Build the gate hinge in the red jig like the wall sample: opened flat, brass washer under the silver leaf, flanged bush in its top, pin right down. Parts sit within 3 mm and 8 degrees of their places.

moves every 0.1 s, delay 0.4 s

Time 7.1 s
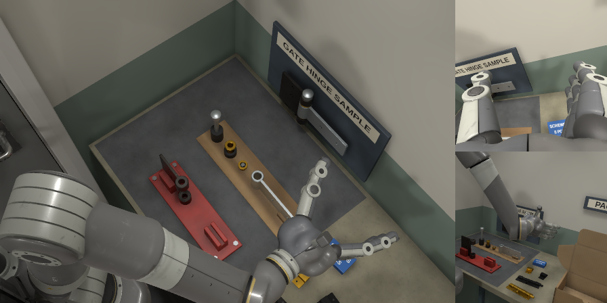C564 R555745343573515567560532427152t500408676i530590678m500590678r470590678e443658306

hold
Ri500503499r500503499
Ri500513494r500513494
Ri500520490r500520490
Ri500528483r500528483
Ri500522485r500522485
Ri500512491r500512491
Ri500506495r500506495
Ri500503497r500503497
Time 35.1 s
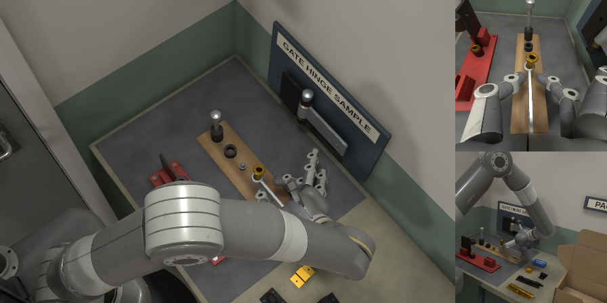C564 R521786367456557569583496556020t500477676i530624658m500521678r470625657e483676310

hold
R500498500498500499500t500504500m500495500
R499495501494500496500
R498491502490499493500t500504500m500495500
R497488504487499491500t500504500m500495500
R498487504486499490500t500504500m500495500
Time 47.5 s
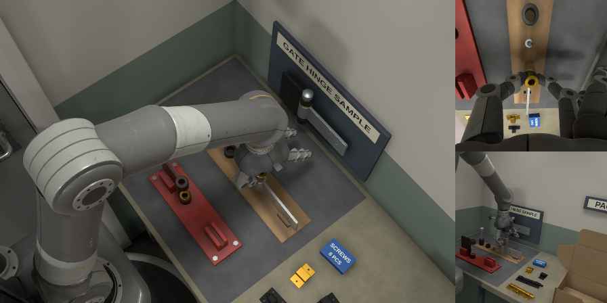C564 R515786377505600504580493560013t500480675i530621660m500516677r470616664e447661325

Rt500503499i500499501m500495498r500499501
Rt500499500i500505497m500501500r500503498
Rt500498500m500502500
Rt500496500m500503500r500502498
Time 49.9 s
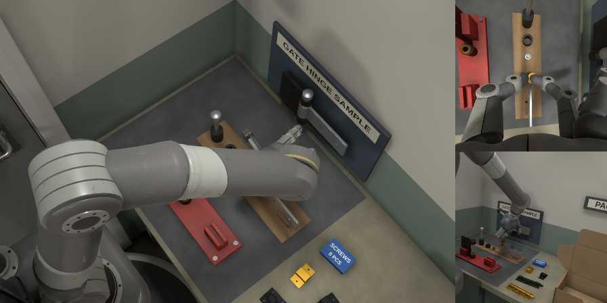C564 R514778375481586547584489554001t500484673i530623659m500508673r470622659e451660317

R498503496515501509500
R498503496515501509500
R498503497515501509500
R499503497514501508500
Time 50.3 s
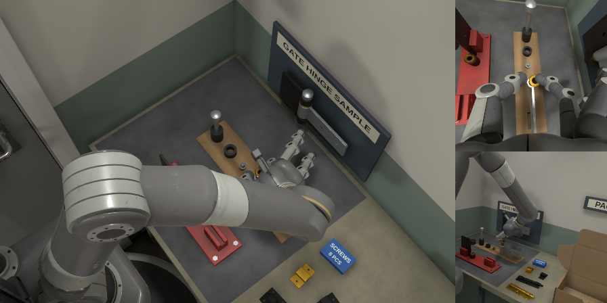C564 R513779374472570566586488550018t500478676i530624657m500519678r470624658e461664314

R499502498511501507500
R499501498507501505500
R499501499504501503500
R499500500503500502500
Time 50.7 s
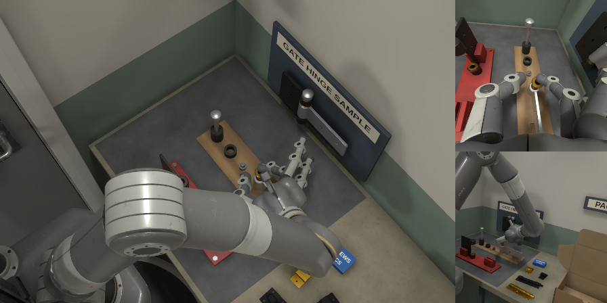C564 R512780373465549580588489546019t500477676i530624657m500520678r470624658e473670310

hold
R500501499
hold
hold
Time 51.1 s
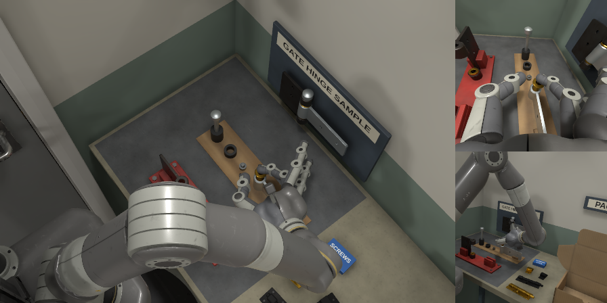C564 R511780373463541584589490544019t500477676i530624657m500520678r470624658e478672308

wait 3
R500503500
R499506499
R499507499
R499507499
R499509500
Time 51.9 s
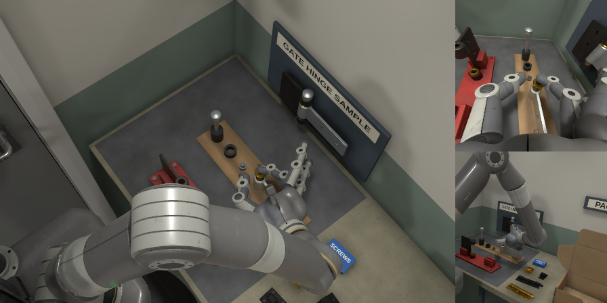C564 R511780372463541584589490544019t500477676i530624657m500520678r470624658e478673308

R500512501
R500514500
R500516500m500501502
hold
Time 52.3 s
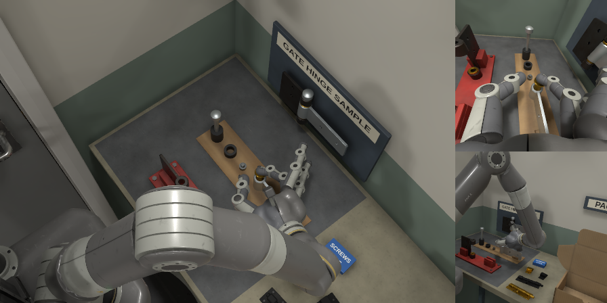C564 R511782373463540584589489544020t500477676i530624657m500521678r470624658e480674308

R499509500m500502502
Rm500503502
Rm500503502
R499508501
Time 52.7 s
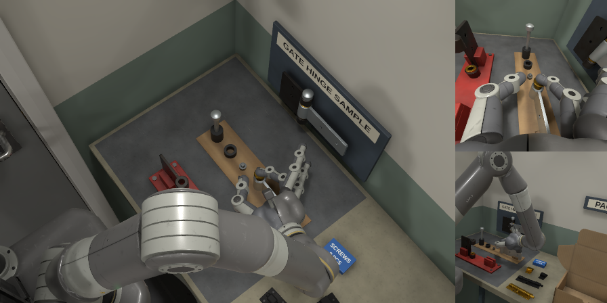C564 R511785373464539585589488544018t500477676i530624657m500519677r470624658e482676308

R500510501
R500512501m500503503
R500513501
R499514501m500504503
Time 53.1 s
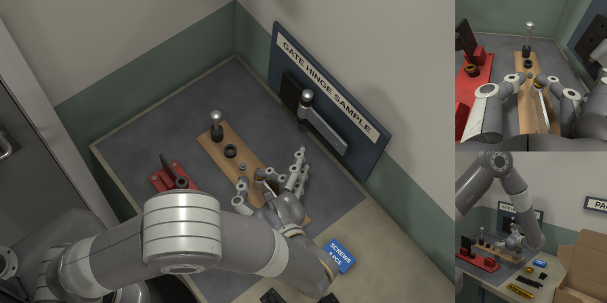C564 R511785372464539585589488543019t500477676i530624657m500520677r470624658e482676307

R499514502m500505503
R499513502
R498513502
hold
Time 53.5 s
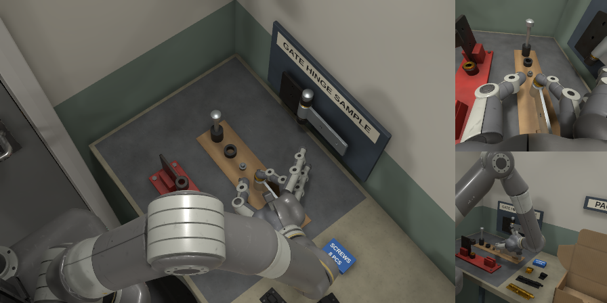C564 R511787372464539585589488543019t500477676i530624657m500520678r470624658e484677307

Rm500503502
hold
R498511502
R498504501m500502502
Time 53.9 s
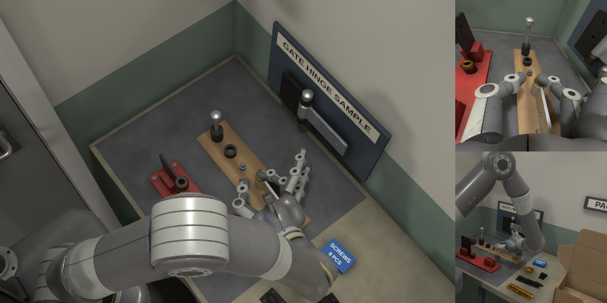C564 R512788372464538585589487543020t500477676i530624657m500521678r470624658e485677307

R500496500t500499500m500503502
R505491499494499501500
R511488495492498500500m500500499
R518493490490497499500m500498499
R524498488489496499500m500498499
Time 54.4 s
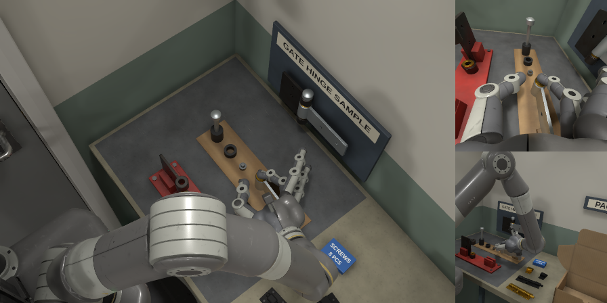C564 R511787372464540584589489544023t500477676i530624657m500523680r470624658e483677307

R520501491490497499500
R513501494492498499500m500499499
R506502496
R503504498
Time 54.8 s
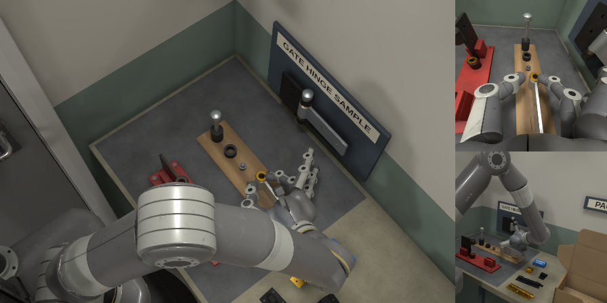C564 R519784368461551576587494549023t500477676i530624657m500523679r470624658e481674310

R501504499
R500502500
hold
hold
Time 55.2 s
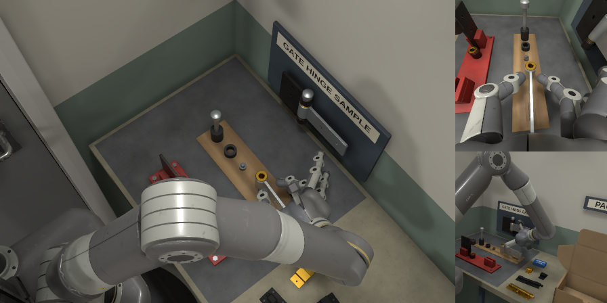C564 R523785366460557572586497551022t500477676i530624657m500522678r470624658e482675311

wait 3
R500507500t500502499m500498499
R500512500t500508497i500496503m500489496r500499501
R501513500t500502499i500501500m500497499r500501499
R500511500t500506498i500496503m500491497r500498501
R500508500t500500501i500502498m500502502r500502498
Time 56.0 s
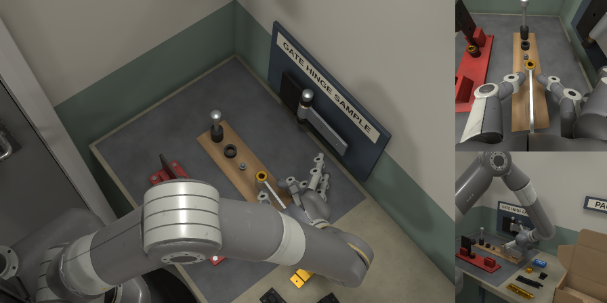C564 R523786366460557572586497550022t500477676i530624657m500522678r470624658e482675311

R500505500t500501501m500500502
Rt500501502i500503498m500501503
R500501500t500502501m500498501
Rt500504500m500496500
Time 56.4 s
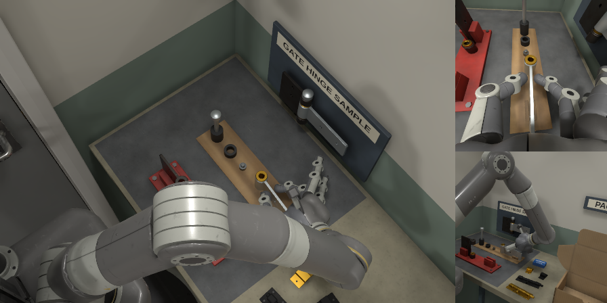C564 R523791366460557572586497551011t500481674i530623658m500515676r470622659e485678311

Rt500505500m500495500
Rm500495500
Rt500504500m500501500
Rt500504498i500499501m500491496r500501499
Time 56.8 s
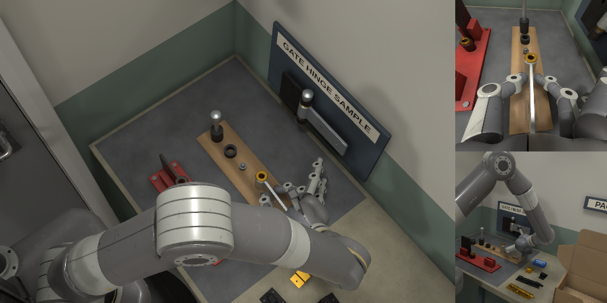C564 R523792366460557572586497550008t500483676i530625657m500514678r470622659e486678311

Rt500511495i500496504m500481491r500498502
Rt500517491i500492507m500471485r500494505
R500500500500501500500i500491507r500492506
Rt500517492i500492507r500491506
Ri500492506r500494504
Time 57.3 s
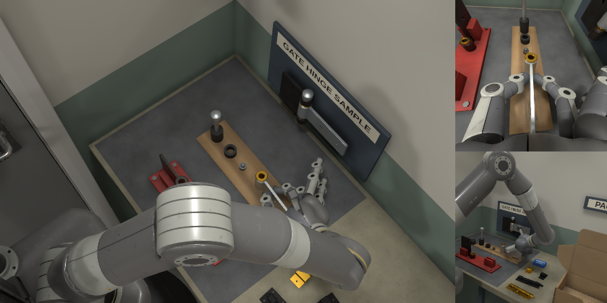C564 R523792366460557572586497550003t500486676i530625657m500512678r470622659e486678311

R500498500i500492505r500498501
R500491500i500492505
R500481500
R500471500i500493504r500504497
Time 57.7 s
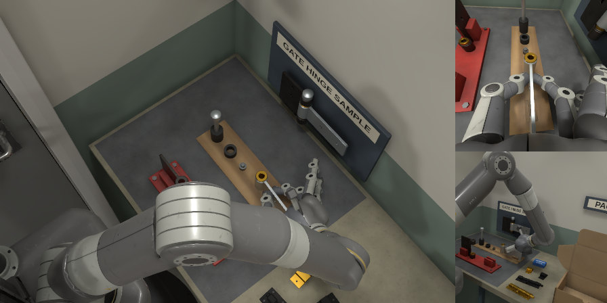C564 R523792366461557572587497550000t500487675i530614666m500510677r470608670e486678311

R497467499
R485472493499499500500i500494503
R471481488499498499500
R463490484499498499500i500496502
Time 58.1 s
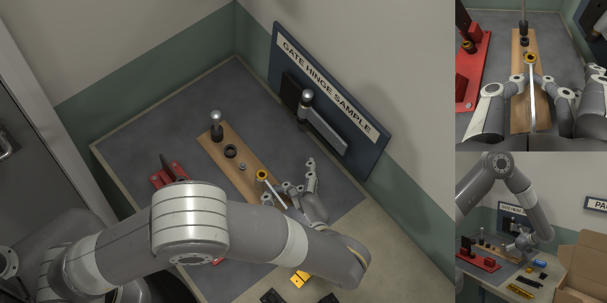C564 R523789366461557572587497550000t500487675i530606671m500510678r470603673e483676311

R461496483499498499500
R461499483498497499500i500496501
R460499483
R460499483498498500500
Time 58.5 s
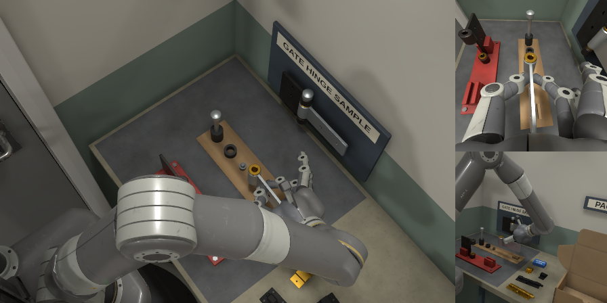C564 R514777363461559571586496551000t500487675i530599674m500510678r470602674e469667309

R463499484498497500500
R470500487
R479502491499498500500
R489504495
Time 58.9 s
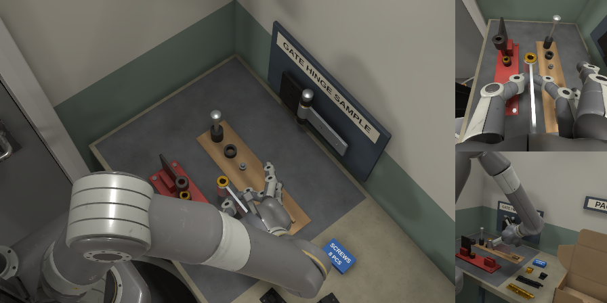C564 R499777356460561569585496553000t500487675i530595676m500510678r470602674e459663308

R496504498
R500503499
R500501499
R500500499
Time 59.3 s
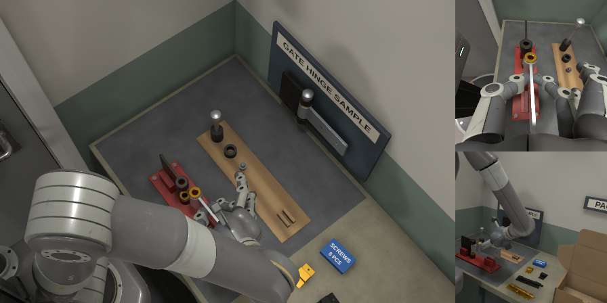C564 R485777350459563566583496555000t500487675i530595676m500510678r470602674e449659307

hold
hold
hold
hold
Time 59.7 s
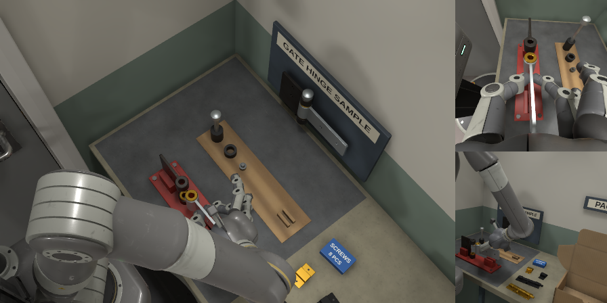C564 R484779350458562566583497556000t500487675i530595676m500510678r470602674e450660307

R500500500500501499500
R499502500500502498500
R498503500500502498500
R499503500
R500504499501500500500
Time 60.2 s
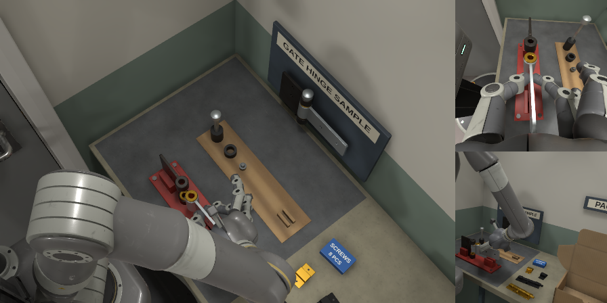C564 R484779350459563566583496555000t500487675i530595676m500510678r470602674e450660307

R500504500502500501500
R500504500503500502500
R500503500503500502500
R500502500502500502500
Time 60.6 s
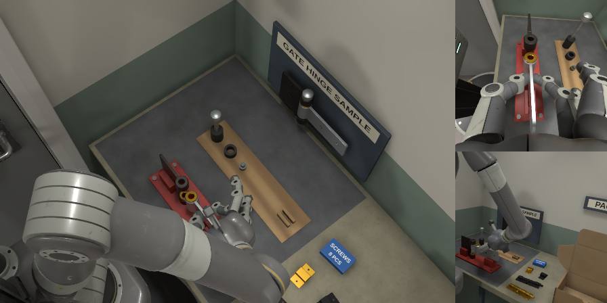C564 R484781350461563567584495554000t500487675i530595676m500510678r470602674e449660307

R500500500501500501500
R500500500501500500500
hold
hold
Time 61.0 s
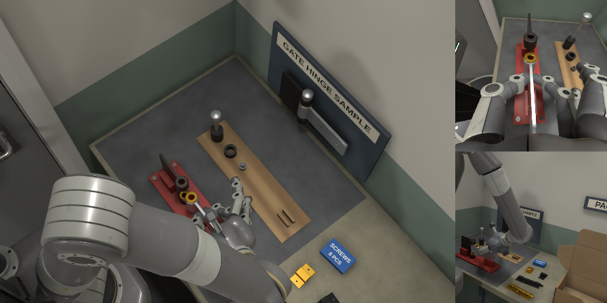C564 R484783350459559570584495554000t500487675i530595676m500510678r470602674e455661306

hold
hold
hold
hold
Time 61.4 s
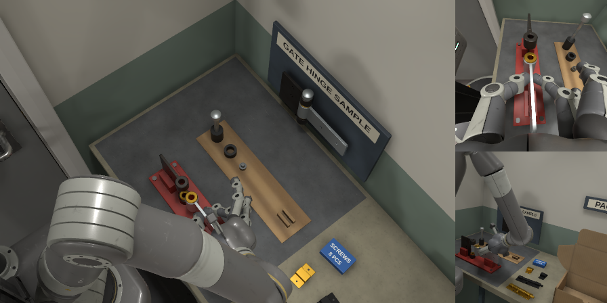C564 R484783350459558570584495554000t500487675i530595676m500510678r470602674e456662306

R498499502501500501500
R496499503
R496499504501500501500
R496499506
R495499507
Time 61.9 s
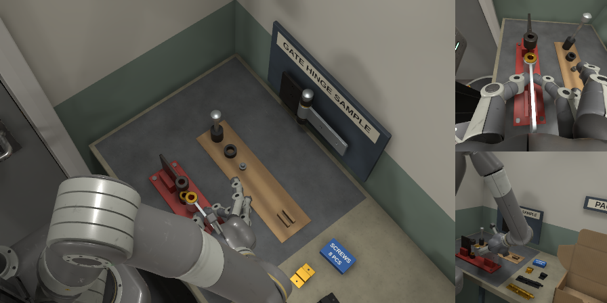C564 R484783350459558570584495554000t500487675i530595676m500510678r470602674e456662306

R494499507
R494499506
R495499506
R496499506
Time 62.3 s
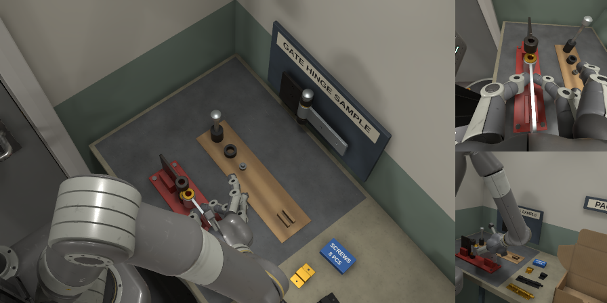C564 R482783353458557571584495554000t500487675i530595676m500510678r470602674e456662307

R497500504
R498500502
hold
R500499500
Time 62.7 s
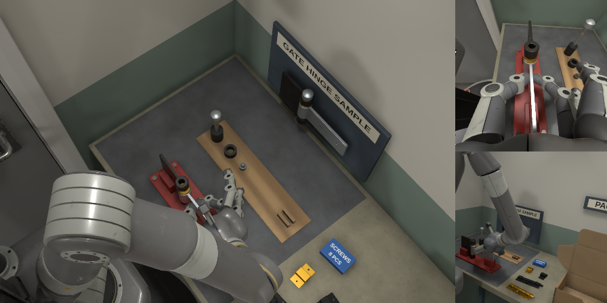C564 R479783356458557571584495553000t500487675i530595676m500510678r470602674e454661308

hold
hold
hold
hold
R500500500t500509496m500486494r500503498
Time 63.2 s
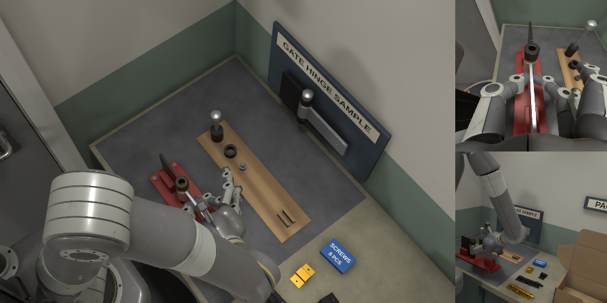C564 R479784357458557571584495553000t500487675i530595676m500510678r470602674e454661308

Rt500501500m500499500r500501500
Rt500498500m500501500
Rt500497500m500502500
Rt500497499m500503499
Rt500497500i500502499
Rt500499500i500505498m500503500r500504498
Rt500499500i500516492r500512492
R500496500t500491501i500520488m500509501r500515489
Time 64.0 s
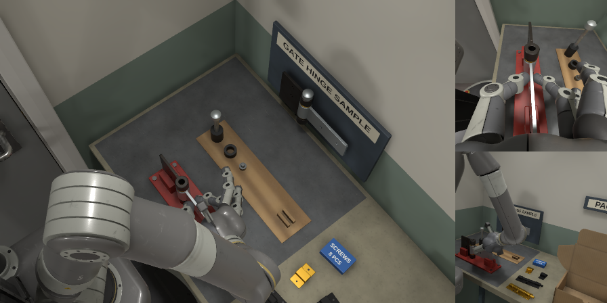C564 R479784357458557571584495553005t500485675i530595676m500513678r470602674e454661308

R500488500t500486501i500519488m500513501r500510493
R502480502i500514490m500512500r500513489
R505473504i500509493r500511491
R509470510
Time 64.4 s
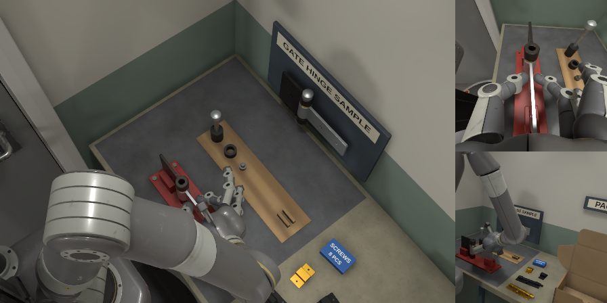C564 R479784357458557571584495553010t500483675i530605671m500516678r470608670e454661308

R512470517i500503497r500508493
R514477527500501501500r500504496
R515488538
R515497544500501501500r500502498
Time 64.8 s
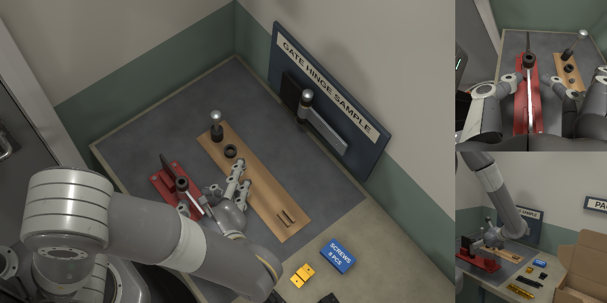C564 R480776358459557571584495553034t500471676i530622660m500528678r470618663e447659308

R514501545500502501500r500505496
R514502545500502501500
R514501545500502501500r500503498
R512503541
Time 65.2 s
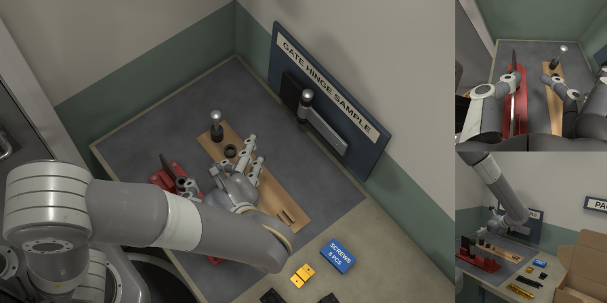C564 R486766372459557571585496553036t500469676i530625657m500529678r470621660e445659311

R507506533500502500500
R503509526
R499511520
R497511513
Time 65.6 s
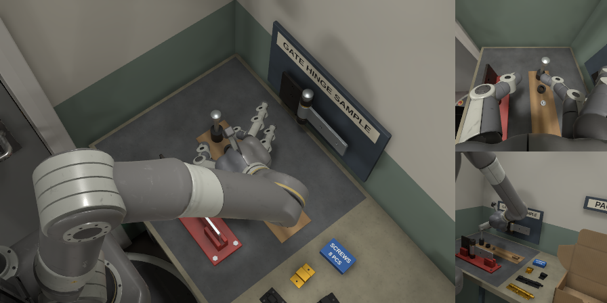C564 R492766392458557571586499552036t500469676i530625657m500529678r470626656e454661316

R497508507
R498505503
R499502502
hold
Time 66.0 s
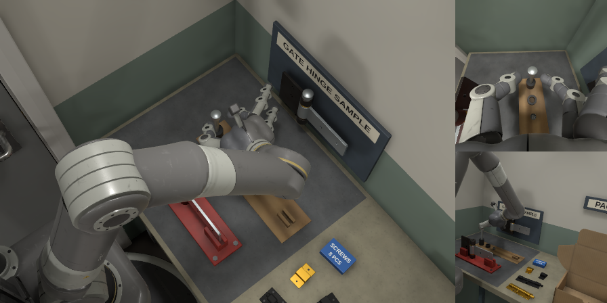C564 R493770403459557571586499551036t500469676i530625657m500529678r470624658e458663320

R500500500
hold
hold
hold
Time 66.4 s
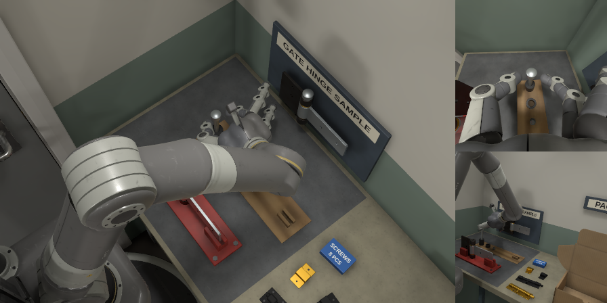C564 R492772404459557571586499550036t500469676i530625657m500529678r470624658e459663320

hold
R498503503t500503499m500497499
R497505506t500506498i500496503m500492498r500499501
R496506507t500503499i500500501m500497499r500501499
R497505506t500505499i500496504m500493499r500498502
R498503504t500503501i500502498m500498501r500501499
R499502503r500502498
